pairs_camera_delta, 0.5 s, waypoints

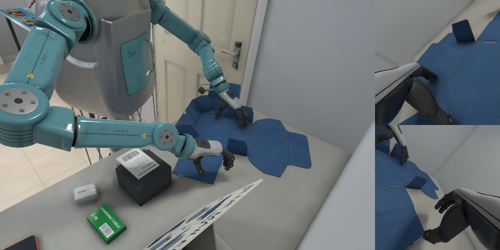R 80 129 681, 25 75 61, 94 -33 2, 57, tips 16 11 125, 21 83 125, 4 83 125. L 180 -15 965, 0 82 57, -83 -31 45, 96, tips 16 13 121, 21 -106 124, 4 -107 125. Base. Camera 555, 3 -82 -58

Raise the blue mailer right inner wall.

R: position x=-23 y=+18 z=+28 rotation rx=+0.1 ry=-0.7 rz=-0.8 grip=-1 thumb thumb_x=+1 thumb_y=+1 thumb_z=-1 index index_x=+0 index_y=+0 index_z=+0 middle middle_x=+0 middle_y=+0 middle_z=+0 | L: position x=-3 y=+9 z=+9 rotation rx=+0.5 ry=-0.5 rz=+0.6 grip=-6 thumb thumb_x=+1 thumb_y=-6 thumb_z=+1 index index_x=+0 index_y=+0 index_z=+1 middle middle_x=+0 middle_y=+9 middle_z=+2 | base forward=+0 left=+0 turn_left=+0.0
